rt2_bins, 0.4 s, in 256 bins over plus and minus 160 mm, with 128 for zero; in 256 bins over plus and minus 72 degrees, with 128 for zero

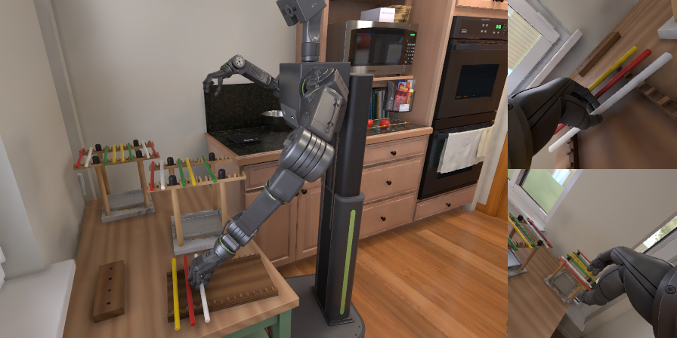R 392 -390 491, 34 19 -92, 81 44 39, 38, tips 12 13 105, 20 64 106, 5 65 106, -8 34 56, -18 33 50. L 475 353 29, 16 2 -99, -98 -12 -17, 10, tips 13 -27 105, 20 -50 106, 5 -49 106, -8 -33 55, -18 -33 50. Base. Camera 423 1023 614, -15 -93 -35, -99 17 -2

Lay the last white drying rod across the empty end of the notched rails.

0 128 128 128 128 128 128 134 128 128 128 128 128 128 128 128 128 128 128 128 128 128 128 128 128 132 128 128 128 255 129 120 124 127 131 126 128 131 126 128 128 127 128 128 128 128 128 128
